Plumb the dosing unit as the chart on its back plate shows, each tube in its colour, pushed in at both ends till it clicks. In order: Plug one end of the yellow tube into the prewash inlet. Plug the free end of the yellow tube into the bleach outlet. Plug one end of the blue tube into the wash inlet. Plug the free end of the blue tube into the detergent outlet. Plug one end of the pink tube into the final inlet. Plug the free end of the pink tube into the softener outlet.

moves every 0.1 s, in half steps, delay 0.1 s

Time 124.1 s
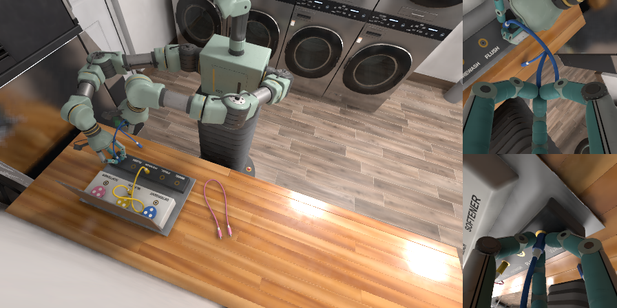C558 R391703362528594479519516597018t500485644i513511645m483508646e375647446 L415661379455587521421450536004t500508633i509494634m491495634e512622366

R502494504i504500502
R492486512i503500501
R482474523
R471462543
R466454561499498498500
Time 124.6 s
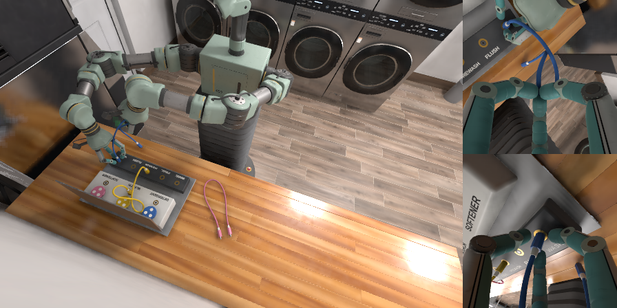C558 R389701364528594478520516597027t500479646i518511646m481511647e374646448 L415661379455587521421450536004t500508633i509494634m491495634e512622366

R469450577498496496500
R479454586495490493500
R495460592493482488500
R506468593490474483500
R515476588487470480500
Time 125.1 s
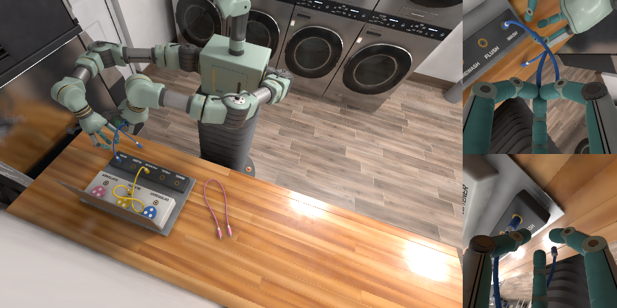C558 R384693379533592478514519597027t500479646i519511646m481511647e372645465 L415661379455587521421450536004t500508633i509494634m491495634e512622366

R519482577487470480500
R519486564486474482500
R516490552489478485500
R513492534
hold
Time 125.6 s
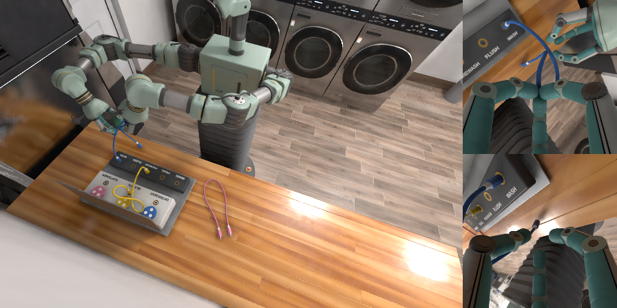C558 R387690393548585477499527596027t500479646i519511646m481511647e372646477 L415661379455587521421450536004t500508633i509494634m491495634e512622366

R505496507499498498500
hold
hold
L505496502
R503496503 L510492502
L516486502
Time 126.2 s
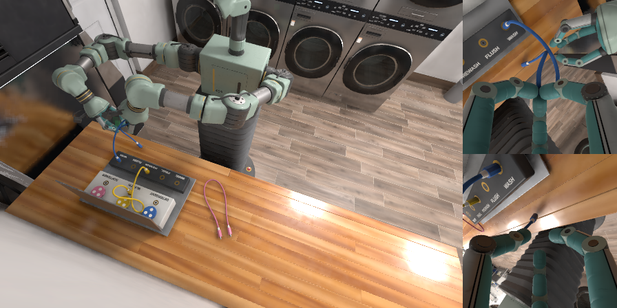C558 R388689394550584477498527596027t500479646i519511646m481511647e372646477 L416661379455587521421450536004t500508633i509494634m491495634e512622366

L520482500
L522482499
L517486499
L512490501
hold
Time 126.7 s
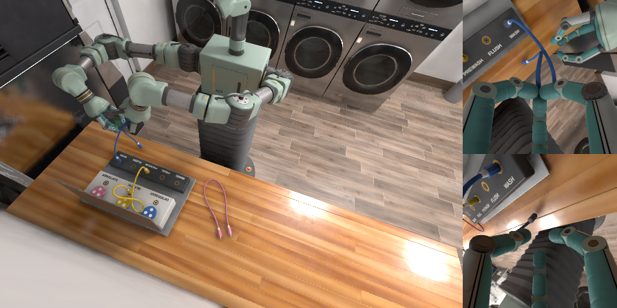C558 R388689394550584477498527596027t500479646i519511646m481511647e372646477 L418658378455587521421450536004t500508633i509494634m492495634e515621364

hold
hold
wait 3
L506498504
hold
hold
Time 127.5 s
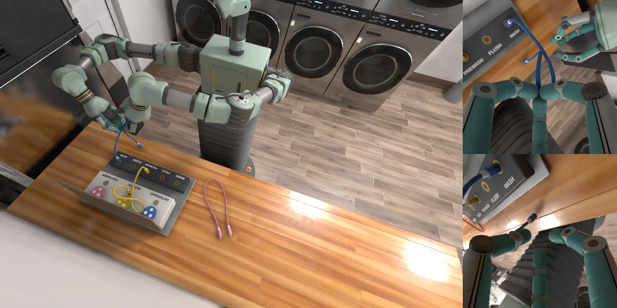C558 R388689394550584477498527596027t500479646i519511646m481511647e372646477 L418658378455587521421450536004t500508633i509494634m492495634e515620364

L505496502
hold
hold
R512508501500508496500
R521522502503518492500
R529540502506530484500
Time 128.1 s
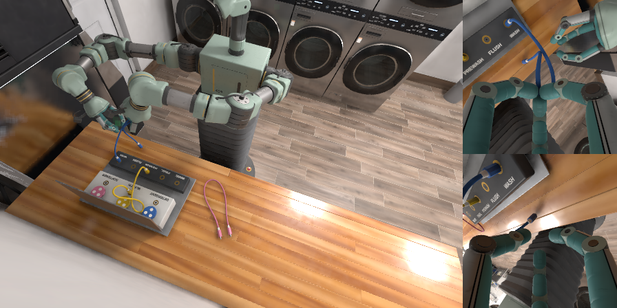C558 R388690394550583476500527596027t500479646i519511646m481511647e372647478 L419658378455587521421450536004t500508633i509494634m492495634e515620364

R538554503509538481500
R542562501510540478500
R548562499509540476500
R551558491508534479500
R551554482506526484500
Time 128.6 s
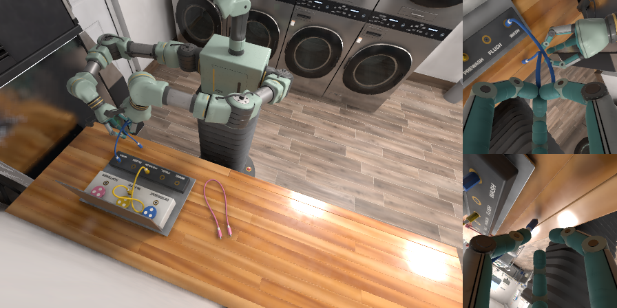C558 R395700394554578469524520595027t500479646i519511646m481511647e372650482 L419658378455587521421450536004t500508633i509494634m492495634e515620364

R550544476
R546532471
R542520472
R535510476
R524504485500500500500
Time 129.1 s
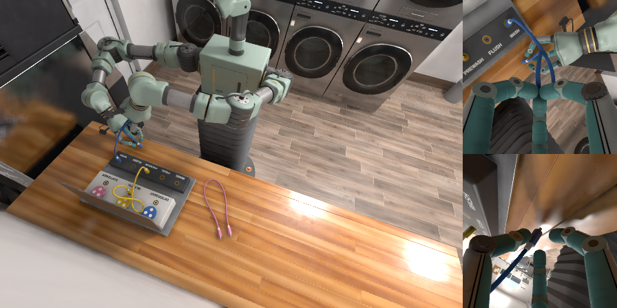C558 R405709388556575465536516592027t500479646i519511646m481511647e372652478 L419658378455587521421450536004t500508633i509494634m492495634e515620364

hold
hold
hold
R503496501499500498500t500503501i497498501m504498500
R504496498497500497500t500504501m505498500
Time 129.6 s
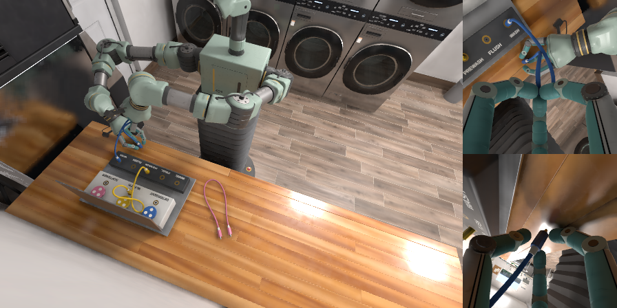C558 R406710387556575465536515592026t500479646i518511646m482510647e372653477 L419658378455587521421450536004t500508633i509494634m492495634e515620364

Rt500505500i496497500m505497500
R504496498t500506500i495497500m505497500
Rt500506500i495497500m505497500
Rt500505500i497498500m505497500
Rt500505497i493496496m507496496
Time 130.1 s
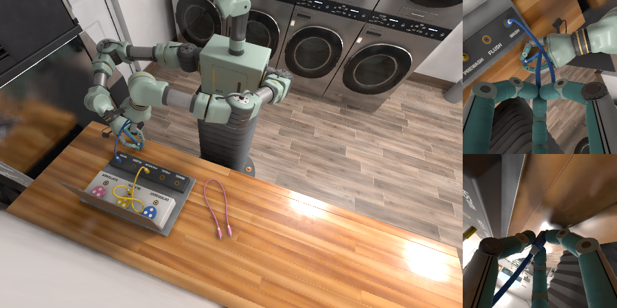C558 R406710386557574464537516592015t500485648i514508648m487508648e372653477 L419658378455587521421450536004t500508633i509494634m492495634e515620364

Rt500512492i484490489m517490488
Rt500519488i475486482m525485481
Rt500520488i475486482m525485481
Ri476487483
Ri477488484m524484482
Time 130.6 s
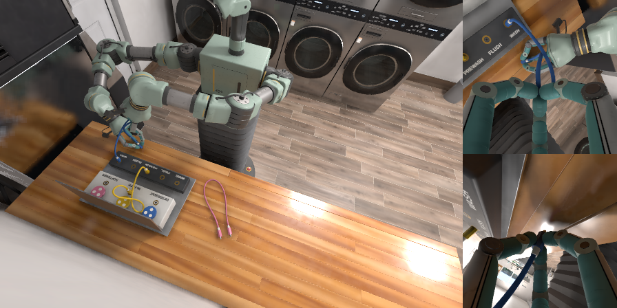C558 R407710386557574464536516592010t500487646i511506645m489507646e372653477 L419658378455587521421450536004t500508633i509494634m492495634e515620364

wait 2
Lt500494496i490507492m510506492
Lt500508504i503499502m496498502
Lt500525510i520489509m479488509
Lt500532510i527485510m473484510
Rm523483481
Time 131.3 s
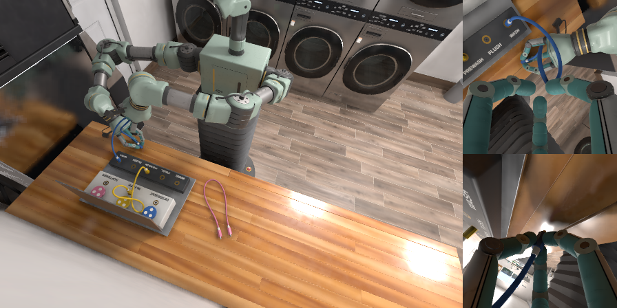C558 R407710386557574464536516592010t500487646i511506645m489507646e372653477 L419658378455587521421450536040t500529642i523487641m476486641e515620364

Lm488493502
hold
hold
hold
hold
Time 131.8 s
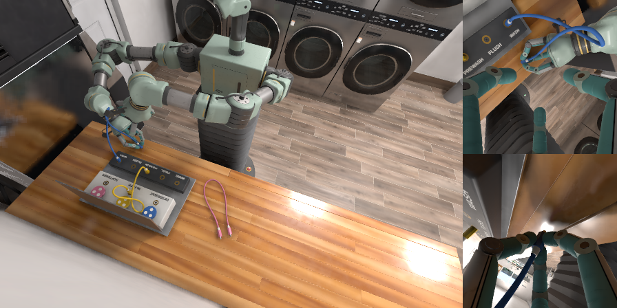C558 R406710386557574464537516592010t500487646i511506645m489507646e372653477 L419658378455587521421450536066t500541643i536480644m465479643e515620364

hold
hold
L509490500
L516474497
L533446490
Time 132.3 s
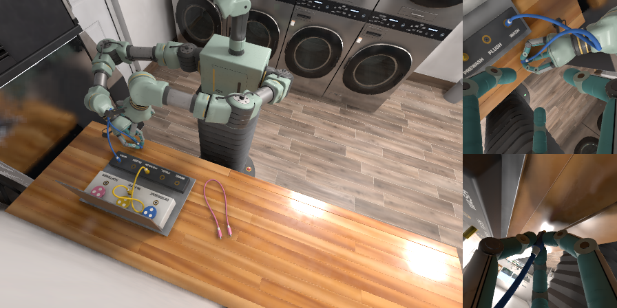C558 R406710386557574464536516592010t500487646i511506645m489507646e372653477 L419657378455587521421450536066t500541643i536480644m465479643e515620364

Rm523482481 L549416483500498500500
L573402477500492500500
L594406471498484496500
R503482503 L615426469498474495500
R504456505 L630450467497462493500
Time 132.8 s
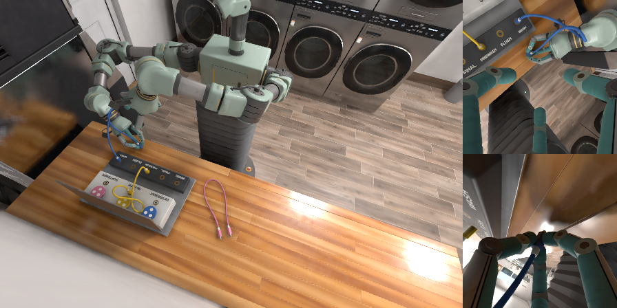C558 R407710386557574464536516592010t500487646i511506645m489506646e372653477 L433641373454587517418451531066t500541643i536480644m465479643e528609362

R511420504500502500500 L637472468497454493500
R522388501503506501500 L642486470497450493500
R549378487511514506500e498466477 L643494472495448493500e583482485
R581392466520524511500 L644496469494446496500e626482488
R611418444527532516500i478489485m523482481 L644498469496446500500
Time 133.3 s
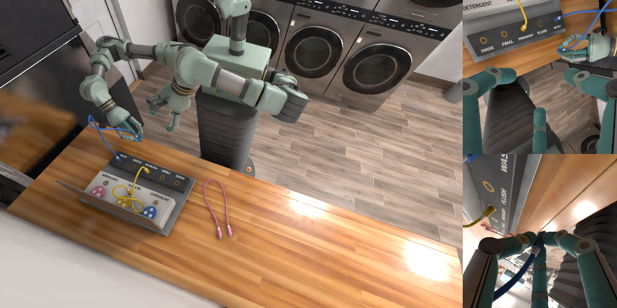C558 R412691385553577464542513590010t500487646i511506645m489506646e372648475 L460638366456590498410456503066t500541643i536480644m465479643e554603357

R627440431528540518500 L645498467495446502500
R637454424529544520500 L644500469495446504500
R638462421527546521500t500518490i479488485m522488484 L644502469493448505500
R633464415524548520500t500514493i484490490m518490489 L642498470492448508500
R627466407522550521500t500516491i481489487m520489486 L643498472493448510500
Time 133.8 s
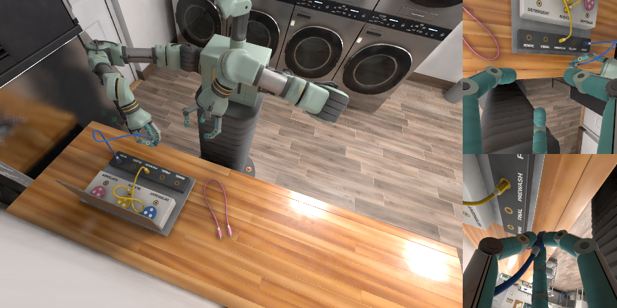C558 R438682369532590469565504576010t500487646i511506645m489507646e377636443 L489638358457588478417452472066t500541643i536480644m465479643e582601358

R610468392519550522500 L635498473494450511500
R587472376516550521500m521487486 L623500476494454511500
R553476363513544520500t500517491i480489486 L607500479496462511500
R517484355509536516500m521487485 L587500484496468511500
R483492352506528513500t500519489i477487484m524486483 L562498488497478508500
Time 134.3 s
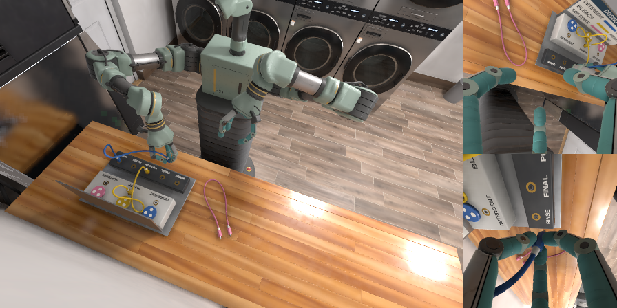C558 R453677344509596474585506552010t500487646i511506646m489507646e398624410 L513638352459583462433444450066t500541643i536480644m465479643e604605364

R460504356503524512500t500520489i476487483m525485482 L533498496497486503500
R452524371502518510500
R454548396501512506500
R462564423 L499496503
R470568448
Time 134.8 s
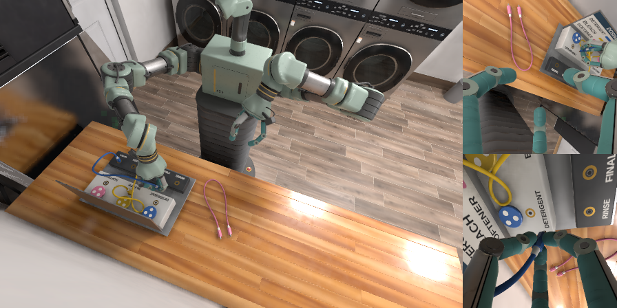C558 R445683319501597476590510542010t500487646i511506645m489507646e413627397 L518638351460582459438443447066t500541643i536480644m465479643e608606366

R479554468
R487532486
hold
R499502503498500501500
hold
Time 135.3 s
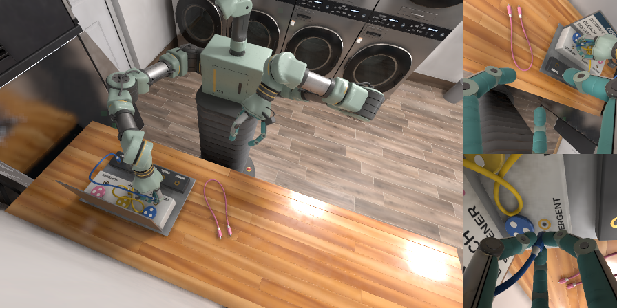C558 R442690314500597475590510541010t500487646i511506645m489507646e414632394 L518638351460582459437443447066t500541643i536480644m465479643e608606366

hold
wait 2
L497498503
R498496505 L493498505
R496496506
L495498504
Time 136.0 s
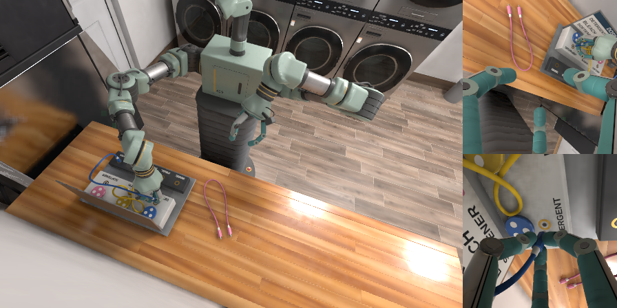C558 R442690314500597475590511541010t500487646i511506645m489507646e414632394 L517638351460582459437443447066t500541643i536480644m465479643e608606366

hold
hold
hold
hold
L499498503
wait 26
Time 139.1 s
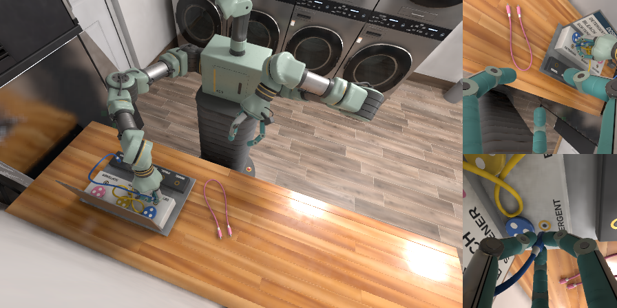C558 R442690314500597475590511541010t500487646i511506645m489507646e414632395 L517638351460582459437443447066t500541643i536480644m465479643e607606365

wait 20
R500500504499500503500
R502506504493500505500
R502512504487500510500
R502516504485500511500
R502516505485500511500
R502516505490500507500
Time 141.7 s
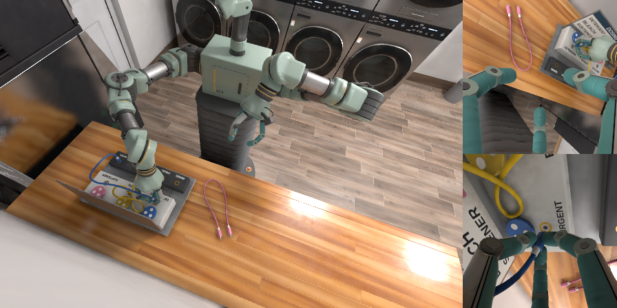C558 R442692314495595469590517540010t500487646i511506645m489507646e412633396 L517638351460582459437443447066t500541643i536480644m465479643e607606365

R502514504
R500514504
R499512503
R500510504
R499508503500500500500
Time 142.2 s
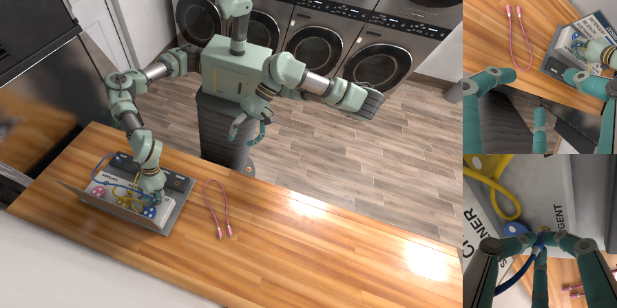C558 R442695314493594465589521540009t500487646i511506645m489507646e411634396 L517638351460582459437443447066t500541643i536480644m465479643e607606365

R499508503
hold
hold
R499508503t500529480i467481469m535479468
R499512503t500535472i461477457m541476456
R499516503t500536471i460477456m541476454
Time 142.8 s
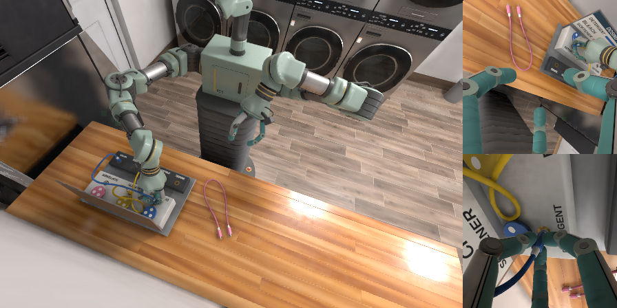C558 R442695314493593465589521539009t500488645i510506645m490507646e411635396 L517638351460582459437443447066t500541643i536480644m465479643e607606365

R499522503
R499528503m540475455
R498534501
R498538501
R498544501
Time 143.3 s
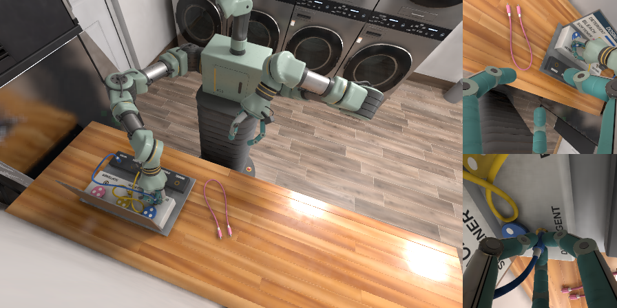C558 R442696315493593464589522539008t500489644i510506645m490508645e411636396 L517638352460582459437443447066t500541643i536480644m465479643e607606365

hold
hold
hold
hold
hold
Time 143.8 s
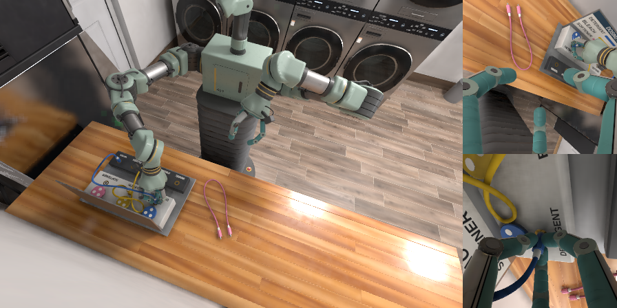C558 R442697315493593464589522539008t500489644i510506644m490508645e411636396 L517638352460582459437443447066t500541643i536480644m465479643e607606365

R497532497507500497500
R497524497511500495500
R498516496512500493500
R498512496514500492500
R499510498511500491500
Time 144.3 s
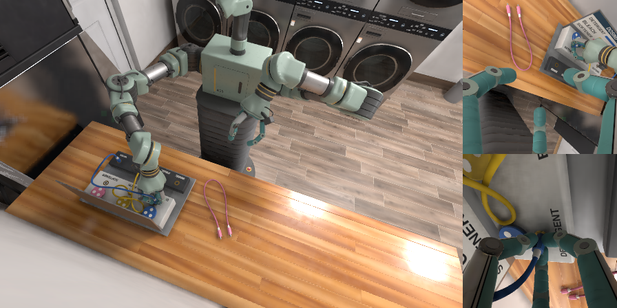C558 R442697315496595469590516540008t500489644i510506644m491508645e412636395 L517638351460582459437443447066t500541643i536480644m465479643e607606365

R499508498509500491500
R500514500507500495500
R500520500
R500528500
R500534500
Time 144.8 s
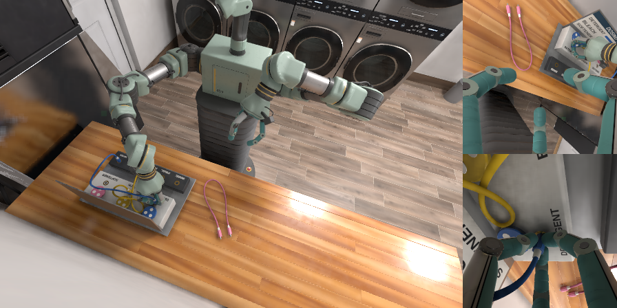C558 R442697314500596473591512540008t500489644i510506644m491509645e413637395 L517638351460582459437443447066t500541643i536480644m465479643e607606365

R500538500
R500540500
hold
hold
R500524500
R500510500
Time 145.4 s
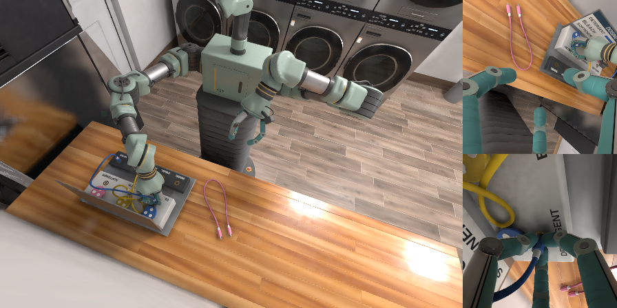C558 R442697315500596472591512540008t500488644i510506644m491508645e413637394 L517638352460582459437443447066t500541643i536480644m465479643e607606365

R500498500
R502490499
R501490502
R501490502
hold
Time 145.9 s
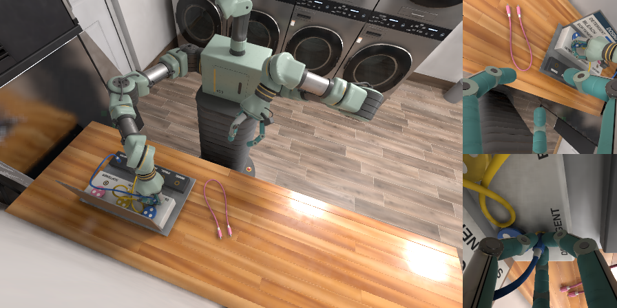C558 R442697314500597474591511540008t500489644i510506645m491509645e413636394 L517638351460582459437443447066t500541643i536480644m465479643e607606365

hold
hold
hold
R500496504500500500500
hold
hold
